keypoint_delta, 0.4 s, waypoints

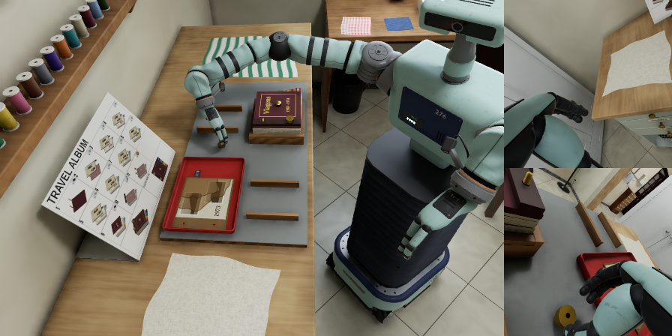R -176 836 882, 0 100 0, 41 0 -91, 37, tips 13 14 104, 20 64 105, 5 64 106. L 262 593 337, 0 100 0, 83 0 56, 81, tips 13 10 103, 18 -89 104, 3 -90 105. Base. Camera 1798, -6 75 66, 100 8 0

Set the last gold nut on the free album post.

R500530500499500503503500495t500500500i500500500m500500500 L500500500500500499500500499 B500500500
